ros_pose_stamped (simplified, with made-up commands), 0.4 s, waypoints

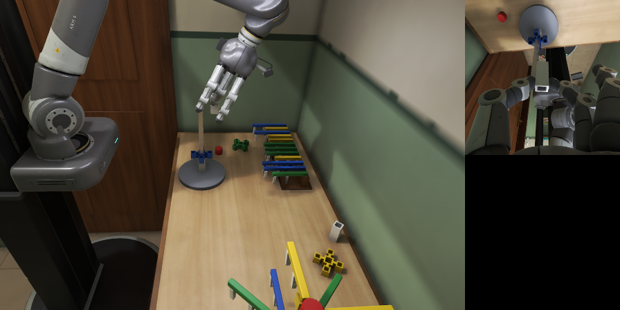R 483 78 329, -45 7 -89, -15 -99 0, 18, tips 0 -23 175, 30 95 176, 0 18 177, -30 95 176. Base. Camera 473 -698 675, 7 81 -58, 100 -6 4
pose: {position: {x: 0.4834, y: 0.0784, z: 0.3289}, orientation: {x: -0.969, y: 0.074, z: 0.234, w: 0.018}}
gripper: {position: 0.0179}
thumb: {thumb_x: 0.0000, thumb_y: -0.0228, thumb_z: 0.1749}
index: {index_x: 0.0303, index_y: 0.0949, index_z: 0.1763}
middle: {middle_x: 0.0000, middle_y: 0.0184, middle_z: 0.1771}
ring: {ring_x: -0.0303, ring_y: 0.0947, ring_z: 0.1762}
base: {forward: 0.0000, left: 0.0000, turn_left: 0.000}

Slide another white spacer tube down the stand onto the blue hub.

pose: {position: {x: 0.4394, y: 0.1061, z: 0.3445}, orientation: {x: -0.971, y: -0.006, z: 0.238, w: -0.002}}
gripper: {position: 0.0031}
thumb: {thumb_x: 0.0000, thumb_y: -0.0147, thumb_z: 0.1723}
index: {index_x: 0.0303, index_y: 0.0957, index_z: 0.1758}
middle: {middle_x: 0.0000, middle_y: 0.0060, middle_z: 0.1727}
ring: {ring_x: -0.0303, ring_y: 0.0952, ring_z: 0.1763}
